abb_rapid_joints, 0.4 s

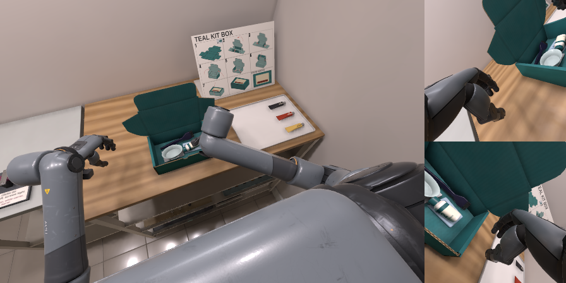R joints 9 36 -41 123 -7 -92 42, 489 -199 960, 0 -35 -94, 100 0 0, 38, tips 17 20 124, 26 74 124, 6 74 125, -13 40 66. L joints -3 13 -6 123 24 -73 -12, 522 211 962, 14 -5 -99, -89 43 -15, 40, tips 17 -19 123, 26 -75 125, 6 -75 124, -15 -75 121. Torso joints 756. Base. Camera 116 -26 1497, 51 -20 -84, -36 -93 0
T_ROB_R: MoveAbsJ [8.9,36.4,-40.7,123.3,-7.1,-91.7,42.0], vmax, fine, tool0;
T_ROB_R: g_MoveTo 38.1;
T_ROB_R: Set_thumb [17.0,19.6,123.7];
T_ROB_R: Set_index [26.0,74.4,124.5];
T_ROB_R: Set_middle [5.6,73.9,125.0];
T_ROB_R: Set_ring [-13.1,40.4,66.5];
T_ROB_L: MoveAbsJ [-3.1,13.4,-6.1,122.8,23.8,-72.9,-12.2], vmax, fine, tool0;
T_ROB_L: g_MoveTo 39.8;
T_ROB_L: Set_thumb [16.9,-18.7,123.4];
T_ROB_L: Set_index [26.1,-74.9,124.6];
T_ROB_L: Set_middle [5.6,-75.0,124.4];
T_ROB_L: Set_ring [-15.1,-75.1,121.1];
Set_torso [755.6];
Set_base [0.0,0.0,0.0];

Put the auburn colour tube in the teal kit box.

T_ROB_R: MoveAbsJ [-3.4,46.4,-22.6,126.5,6.7,-77.4,36.1], vmax, fine, tool0;
T_ROB_R: g_MoveTo 38.0;
T_ROB_R: Set_thumb [17.0,19.3,123.7];
T_ROB_R: Set_index [26.3,74.3,124.5];
T_ROB_R: Set_middle [5.6,74.0,124.9];
T_ROB_R: Set_ring [-13.2,40.4,66.6];
T_ROB_L: g_MoveTo 39.9;
T_ROB_L: Set_thumb [17.3,-19.2,123.4];
T_ROB_L: Set_index [26.0,-75.0,124.5];
T_ROB_L: Set_middle [5.6,-75.1,124.4];
T_ROB_L: Set_ring [-15.0,-75.2,121.1];
